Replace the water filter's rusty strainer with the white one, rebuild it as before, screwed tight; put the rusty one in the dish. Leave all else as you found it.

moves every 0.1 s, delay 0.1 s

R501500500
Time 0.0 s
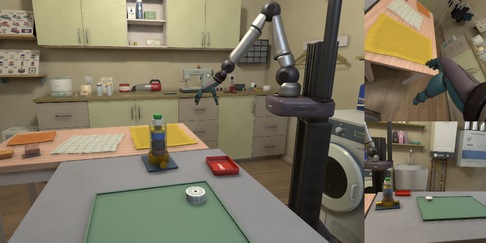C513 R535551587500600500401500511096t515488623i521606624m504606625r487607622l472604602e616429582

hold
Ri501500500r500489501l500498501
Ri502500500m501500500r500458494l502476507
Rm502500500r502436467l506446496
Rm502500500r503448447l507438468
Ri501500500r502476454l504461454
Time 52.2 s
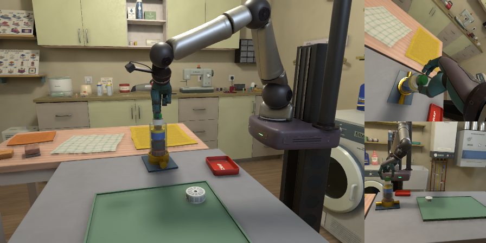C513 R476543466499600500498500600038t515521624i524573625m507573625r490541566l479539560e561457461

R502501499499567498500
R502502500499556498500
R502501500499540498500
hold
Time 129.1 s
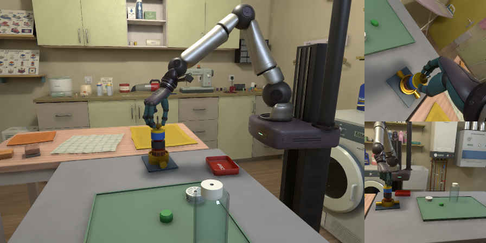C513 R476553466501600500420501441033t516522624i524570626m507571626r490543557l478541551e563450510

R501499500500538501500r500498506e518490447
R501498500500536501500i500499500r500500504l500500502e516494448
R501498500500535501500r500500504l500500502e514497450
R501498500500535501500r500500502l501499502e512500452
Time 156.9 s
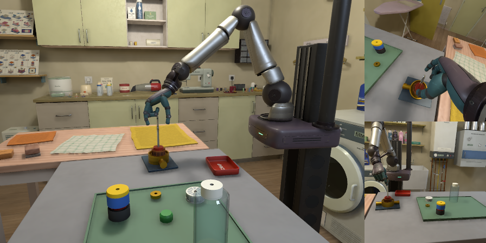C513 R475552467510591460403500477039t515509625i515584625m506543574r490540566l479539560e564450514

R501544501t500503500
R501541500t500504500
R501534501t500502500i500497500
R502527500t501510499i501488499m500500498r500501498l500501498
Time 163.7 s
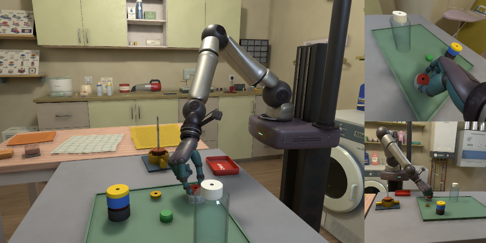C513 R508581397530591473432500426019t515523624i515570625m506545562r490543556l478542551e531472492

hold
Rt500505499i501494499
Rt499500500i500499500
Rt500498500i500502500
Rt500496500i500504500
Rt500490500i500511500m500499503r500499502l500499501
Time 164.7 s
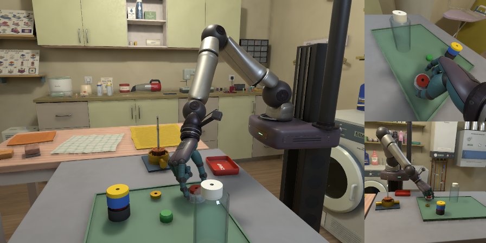C513 R508581397530591473432500426046t515504624i515587626m506544568r490541560l478540554e531472492

Rt500504500m500500505
Rm500500504r500499505
Rr500500502
R501497501
R501495501
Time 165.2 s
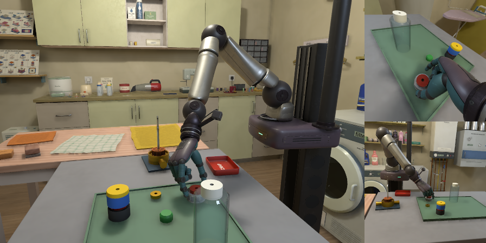C513 R508581397530591473432500426044t515506624i515587626m506544574r490540566l479539559e531472492

R501490501
R501485501
R499475505500502500500
R496461512500506500500
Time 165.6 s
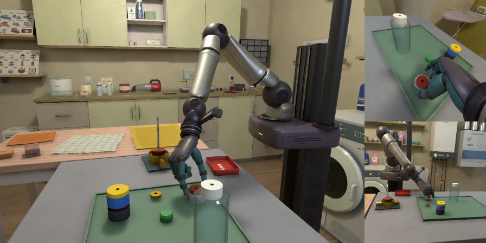C513 R508579397530591472432500426044t515507624i515587626m506544574r490540566l479540559e533470492

R492451523500510500500e545460505
R487446534500512500500e551458510
R483449543500513500500e551463514
R479453550500513500500e548469517
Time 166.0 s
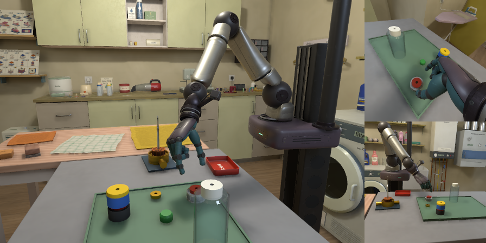C513 R505565403527591470426500433044t515507624i515587626m506544574r490540566l479540559e545459494

R477459555500513500500e545475517
R476463558500513500500e541480515
R475466559500513500500
R475469560500513500500
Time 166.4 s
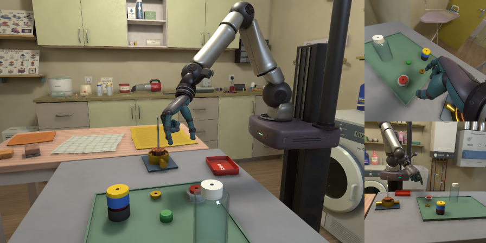C513 R497551420522591466417500445044t515507624i515587626m506544574r490540566l479540559e560450499

R474472562500513500500
R474475563500513500500
R474478564500513500500
R474481564500514500500
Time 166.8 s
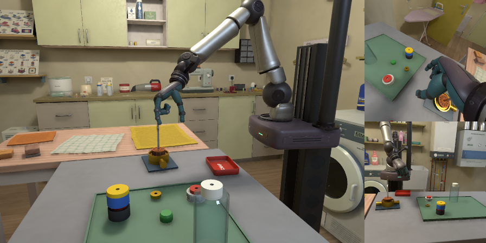C513 R488541439517591463409500458044t515507624i515587626m506544574r490540566l479540559e570446503

R475487560500513500500
R477493554500511500500
R482499543500509500500
R488504531500506500500
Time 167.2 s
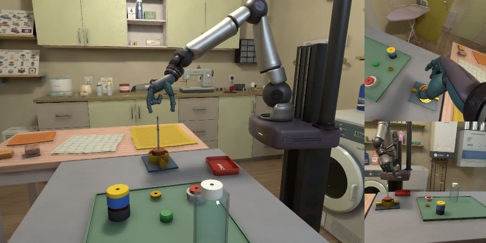C513 R479537459512591461404500471044t515507624i515587626m506544574r490540566l479540559e573445505

R494505519500504500500
hold
R500502504
hold
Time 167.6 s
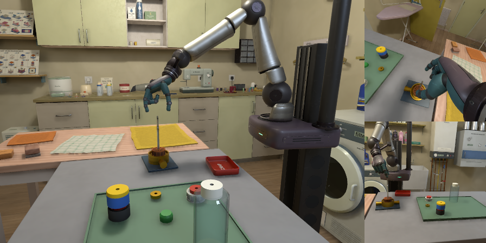C513 R476538467510591460403500477044t515507624i515587626m506544574r490540566l479540559e572446507

hold
hold
R500506500
R500515500
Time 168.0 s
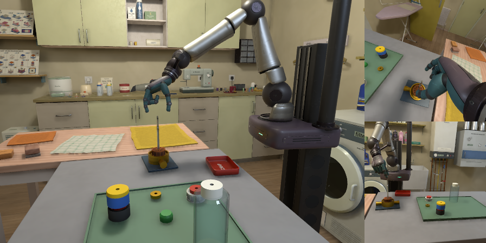C513 R476538467509591460403500477044t515507624i515587626m506544574r490540566l479540559e571446507

R500528500
R501538501
R501544501
R501548500
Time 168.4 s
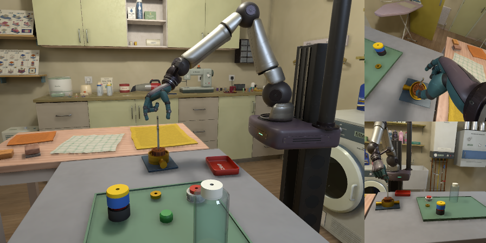C513 R475548467510591460403500477044t515507624i515587626m506544574r490540566l479540559e567448510

R501549501
R502549500
R501546500
R501541500
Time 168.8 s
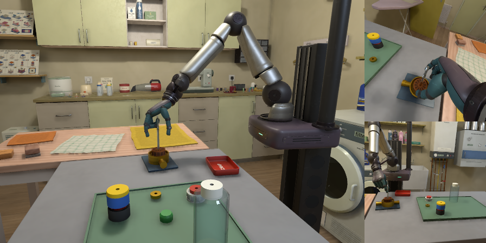C513 R476564467510591460403500477044t515507624i515587626m506544574r490540566l479540559e557455519

R501533500
R501526501
R501519500
R501515500
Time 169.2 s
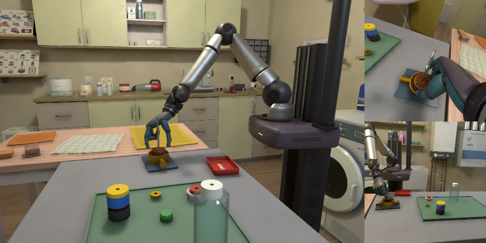C513 R475575467510591460403500477044t515507624i515587626m506544574r490540566l479540559e549464528

R501509500
hold
hold
hold
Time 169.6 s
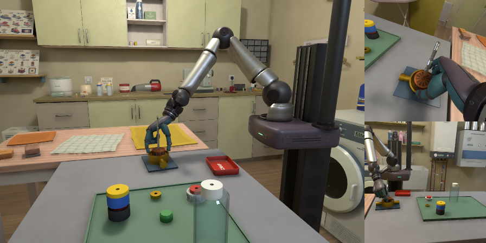C513 R475578467510591460403500477044t515507624i515587626m506544574r490540566l479540559e546468532

hold
Rt500504500i500496500
hold
Rt500504500
Rt500504500i500496500
Rt500504500i500496500
Ri500496500
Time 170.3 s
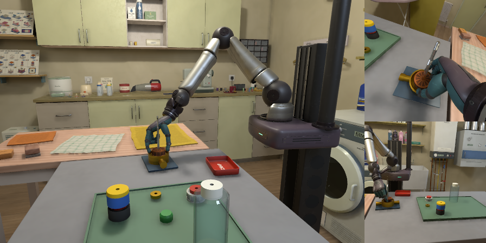C513 R475578467510591460403500477037t515511624i515582626m506544574r490540566l479540559e546468532

Rt500503500i500495500
Rt500499500i500495500
Rt500501500i500499500
Rt501508499i501492499m500500499r500500499
Rt501516498i502484497m500500497r500500497l500500497
Rt501521497i502479496
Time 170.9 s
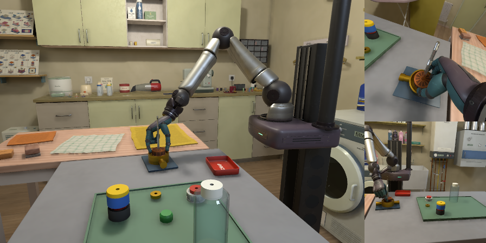C513 R475578467509591460403500477033t515513624i515578626m506544574r490540566l479540559e546468532

R501495500m500500497r500500497
R501487500t501521496i502478495m500500497r500500497l501501498
R501476500m500500497l501501498
R501463500500500501500m500500497r500500497l501501498
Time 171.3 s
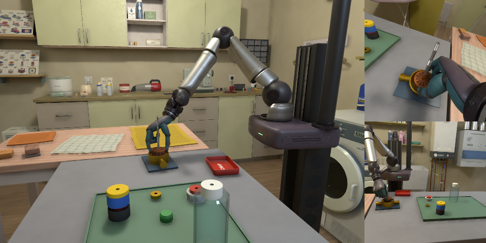C513 R475577467510591460403500477030t514515624i515576626m506544571r490540562l479540556e547467531

R501455500m500500497r500500497l500500498
R501449501
R501448501t503521496m500500497r500501497l500500498e532467459
R501448501
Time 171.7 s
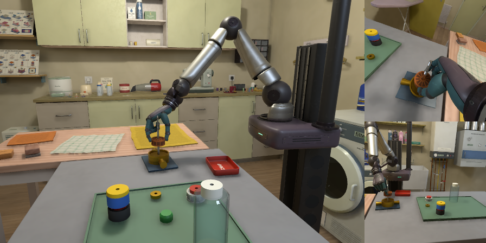C513 R476565467509591460403499477030t514515624i515576625m506544567r490540559l479540553e555457522

R501448501m500500497l500501498
R501449501
R501449501m500501498r499501499
R501450501
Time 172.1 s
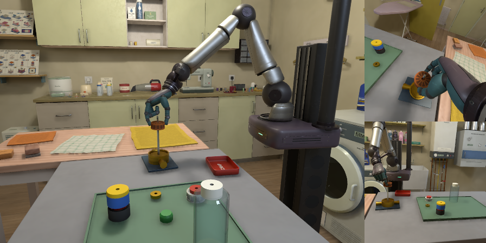C513 R476549467509591460403499477030t514515624i514576625m506544564r491541557l478541551e565449511

R509453499500497500500
R523458496500491500500
R539474493500485500500
R552501489500481499500
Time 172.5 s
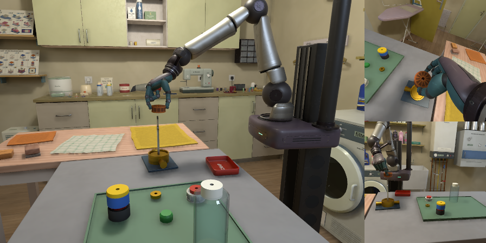C513 R478534466510591461403499474031t515515624i515576625m506545563r490542556l478541551e575444505

R558522487500480499500
R560535486500479499500
R559540487500479500500
R557544487500479500500
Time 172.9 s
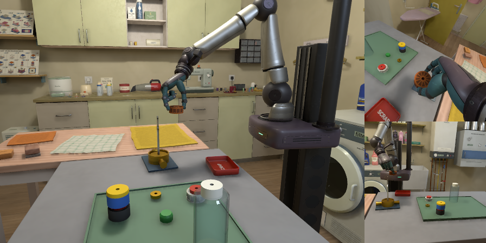C513 R495537462518591464411500454031t515515624i515576625m506545563r490542556l478541551e582442504

R555546488500479500500
R554548488500479500500
R553549489500479500500
R552550489500480500500
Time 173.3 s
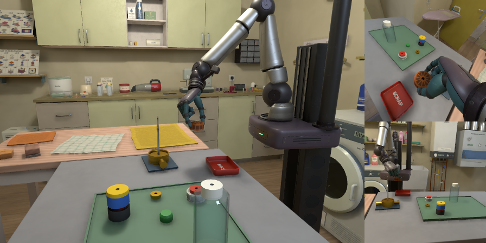C513 R514552458526592470424500434031t515515624i515576625m506545563r490542556l478541551e580443506

R548547489500481500500
R542543491500483500500
R533535493500486500500
R524527495500490500500
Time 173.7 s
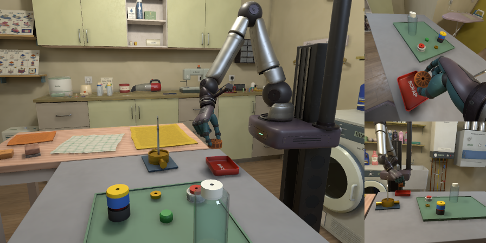C513 R530568455532592476440500420031t515515624i515576625m506545563r490542556l478541551e569448513

R515517497500494500500
hold
hold
hold
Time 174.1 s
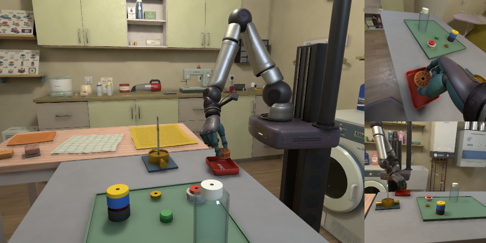C513 R536575453534591479448500415031t515515624i515576625m506545563r490542556l478541551e561452517

hold
R499506501
R498513501
R498519502
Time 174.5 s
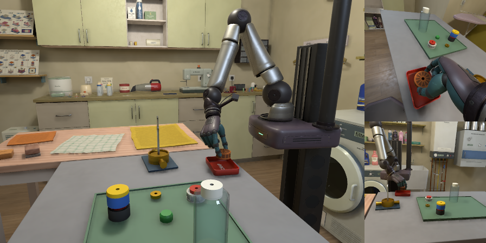C513 R536576453534591479448500415031t515515624i515576625m506545563r490542556l478541551e561452518

R498522502
R499520501
R500517501
R501513500
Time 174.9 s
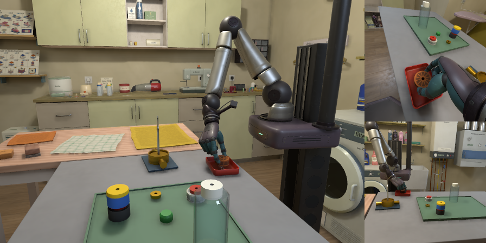C513 R535583454535591479448500415031t515515624i515576625m506545563r490542556l478541551e553459523

R501510500
R501506500
hold
hold
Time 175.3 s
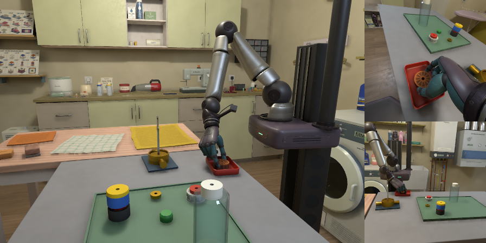C513 R535586454535591479448500415031t515515624i515576625m506545563r490542556l478541551e549463526

hold
Rt500516498i502484497r500501500
Rt500505500i501494500
Rt500499500i500501500r500499500
Rt500497500i500503500r500499500
Rt500495500i500505500
Rt500489500i500512500m500499505r500500503l500500503
Rt500492500i500510500m500499506r500499504l500499503
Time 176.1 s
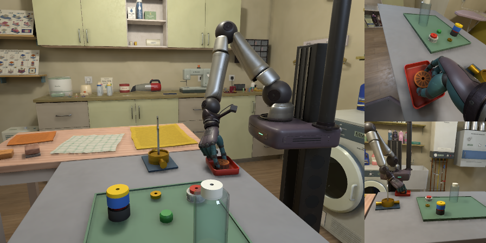C513 R535586454534592479448500415035t515512624i515580626m506545563r490541556l478541551e549463526

Rt500496500i500506500m500500506r500499507l501498506
Rm500500506
Ri500499500m500500505r500500504l500500503
R501498501m500499504r500500502l500500502
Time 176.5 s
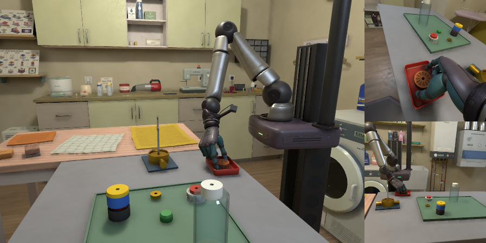C513 R535586454534591479448500415047t515505625i515589626m506544570r490540563l479539557e549463526

R501494501r500500502l500500502
R501489500m500500501r500500502
R501481500m500500501
R500473498
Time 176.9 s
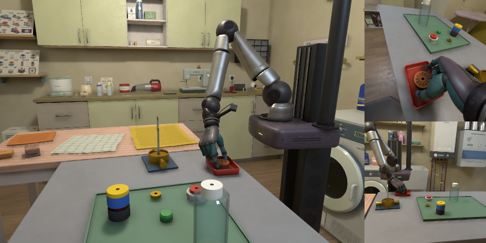C513 R535585454534591479448500415046t515505625i515588626m506543574r490540565l478539559e550461525

R496461490500501500500
R491454479500503500500
R483458463500505500500
R477468450500506500500
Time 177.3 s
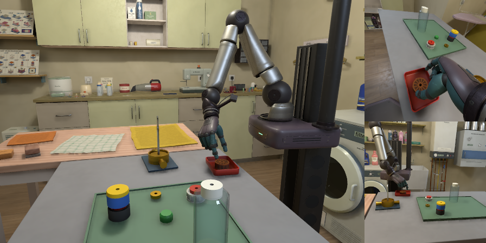C513 R534574451534592479447500415046t515505625i515588626m506543574r490540566l478539559e561452517

R472481440500506500500
R470492436499506500500
R469501435499506500500
R469507435499506500500
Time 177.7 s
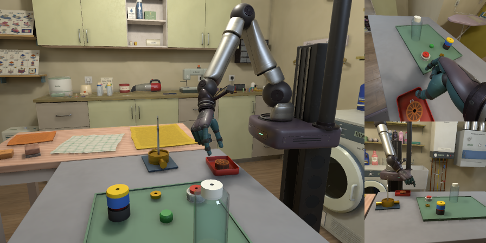C513 R525566433533592477442501419046t515505625i515588626m506543574r490540566l478539559e560450507

R469511436500506500500
R470515438500507501500
R473517444500506501500
R477517453499505501500
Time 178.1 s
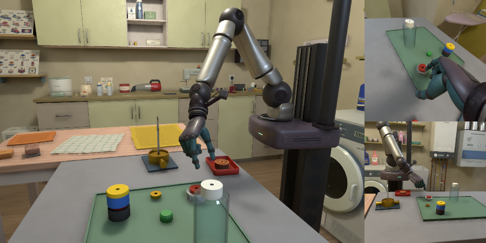C513 R515569412532591475437501423046t515505625i515588626m506543574r490540566l478540559e547457496

R483515466500504501500
R489513478500503501500
R494508488
hold
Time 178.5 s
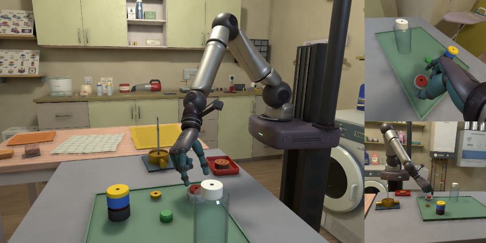C513 R508575399530592473433501426046t515505625i515588626m506543574r490540566l478540559e540463486

hold
hold
hold
R501506502
R502512502499500500500
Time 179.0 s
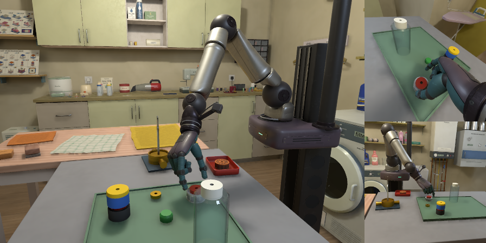C513 R507576397530592473432500426046t515505625i515588626m506543574r490540566l478540559e539465485

R502518502
R501520502
R501518502
R501514501
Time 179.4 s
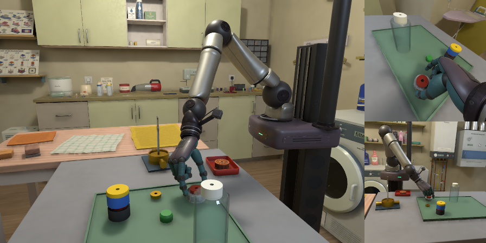C513 R508581397530591473432500426046t515505625i515588626m506543574r490540566l478540559e533470489

R501509501
hold
hold
hold
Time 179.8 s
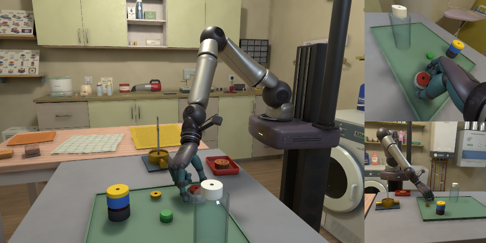C513 R508585397530591472432500426046t515505625i515588626m506543574r490540566l478540559e529474491

hold
Rt499504500i500496500
hold
Rt500504500
Rt500503500i500496500
Rt500503500i500496500
Rt500503500i500496500
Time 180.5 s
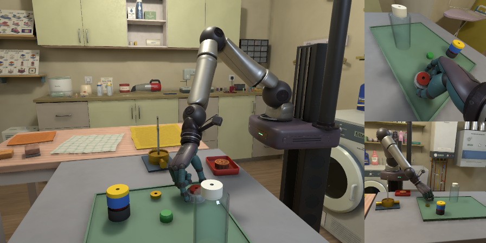C513 R508585397530591472432500426039t515510625i515583626m506543574r490540566l478540559e529474491

Rt500503500i500496500
Rt500503500i500495500
Rt500503500i500495500
Rt500499500i500499500
Rt501506499i501494499m500500499r500500499
Rt501513499i501488498m500500497r500500497l500500498
